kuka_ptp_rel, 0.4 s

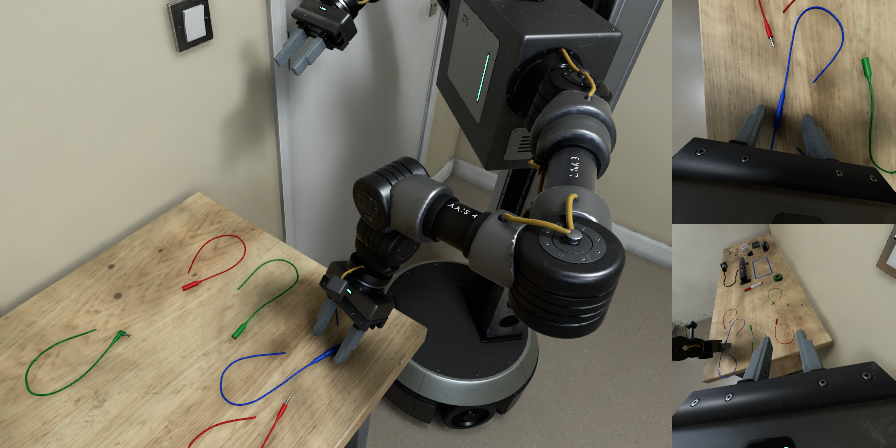R joints 142 6 -113 126 -40 -27 -5, 496 68 305, 69 53 -50, 61 -79 0, 34. L joints 95 67 -102 128 -83 -32 0, 467 459 21, 43 24 -87, 49 -87 0, 51. Torso joints 666. Camera 531 904 698, -11 -72 -68, -99 13 2

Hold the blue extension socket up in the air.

R: PTP_REL {A1 0.08, A2 -0.04, A3 0.03, A4 0.06, A5 -0.05, A6 -0.01, A7 0.11}
L: PTP_REL {A1 0.32, A2 0.87, A3 0.28, A4 0.29, A5 -0.16, A6 0.37, A7 -0.54}
L: GRIP(31.9)
